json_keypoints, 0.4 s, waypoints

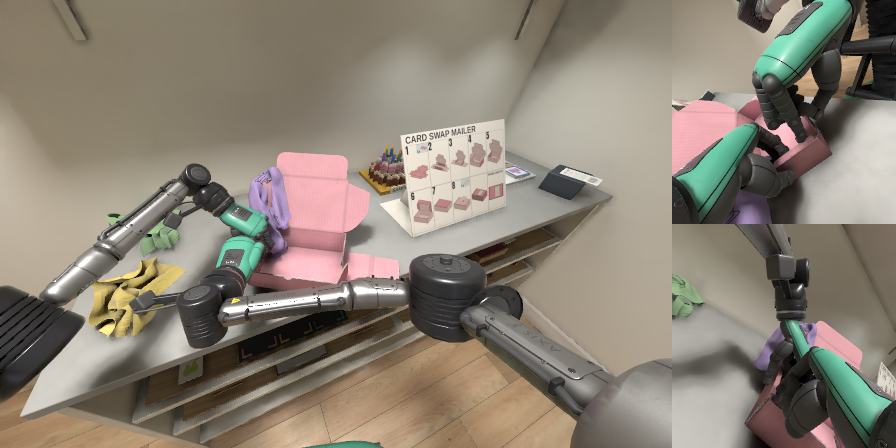R 499 154 81, 50 -2 -87, 87 -5 50, 0, tips 21 44 80, 17 50 125, 6 44 74, -10 40 67, -22 39 60. L 555 146 47, 0 -4 -100, 29 96 -4, 7, tips 14 -35 125, 23 -57 125, 6 -57 126, -10 -43 56, -22 -42 51. Base. Head -6 33. Camera 147 -10 489, 75 -8 -66, -10 -99 1
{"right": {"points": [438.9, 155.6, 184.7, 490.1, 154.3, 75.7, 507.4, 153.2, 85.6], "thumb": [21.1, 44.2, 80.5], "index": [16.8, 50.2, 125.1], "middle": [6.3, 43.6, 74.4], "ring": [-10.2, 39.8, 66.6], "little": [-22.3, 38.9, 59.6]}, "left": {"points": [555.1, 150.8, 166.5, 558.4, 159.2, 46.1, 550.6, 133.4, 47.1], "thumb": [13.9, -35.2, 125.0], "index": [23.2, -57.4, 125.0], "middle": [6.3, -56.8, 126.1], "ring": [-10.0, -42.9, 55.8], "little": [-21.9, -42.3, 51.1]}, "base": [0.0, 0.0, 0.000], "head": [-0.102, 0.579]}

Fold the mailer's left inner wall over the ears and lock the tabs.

{"right": {"points": [445.8, 153.8, 169.3, 494.2, 150.8, 59.1, 511.7, 149.8, 68.6], "thumb": [21.1, 44.4, 80.6], "index": [15.9, 52.9, 124.9], "middle": [6.3, 43.5, 74.3], "ring": [-10.3, 39.8, 66.5], "little": [-22.2, 38.9, 59.5]}, "left": {"points": [557.9, 151.0, 168.1, 559.8, 155.2, 47.8, 553.9, 136.1, 48.7], "thumb": [15.7, -50.5, 120.6], "index": [22.6, -52.1, 123.3], "middle": [6.3, -49.8, 123.1], "ring": [-10.5, -42.4, 56.4], "little": [-21.4, -42.0, 51.4]}, "base": [-0.1, 0.1, 0.000], "head": [-0.099, 0.579]}
